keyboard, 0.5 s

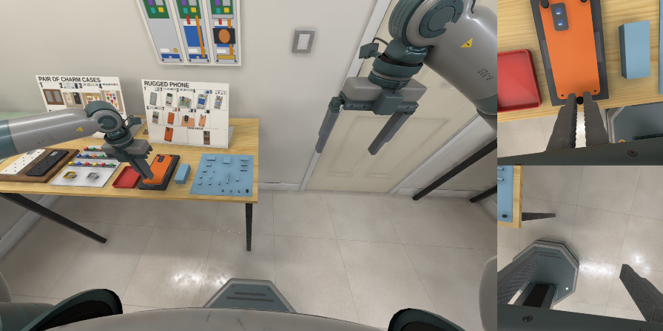R 255 293 321, 0 100 0, 100 0 -5, 128. L -394 510 400, 1 100 0, 100 -1 -4, 11. Base. Camera 1381, 0 75 66, 100 0 0

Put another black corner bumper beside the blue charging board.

L> a16 f12 w2 x2
